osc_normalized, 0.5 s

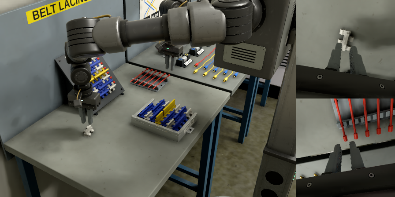R 494 -231 67, 0 0 -100, 100 0 0, 18. L 559 310 59, 0 0 -100, 97 26 0, 18. Base. Camera -181 1057 815, 44 -71 -54, -85 -53 0

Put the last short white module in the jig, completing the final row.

[0.000, 0.000, 0.000, 0.000, 0.000, 0.000, 0.68, -0.004, 0.004, -0.121, 0.007, -0.011, 0.000, 0.68, 0.000, 0.000, 0.000]
